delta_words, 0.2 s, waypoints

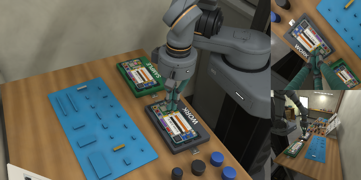R 111 598 585, 0 100 -1, -90 0 -43, 2. Base. Camera 648, 0 67 74, 100 0 0

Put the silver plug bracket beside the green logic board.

R left 25 up 5 away 10 ccw 8 open 21 B500500500
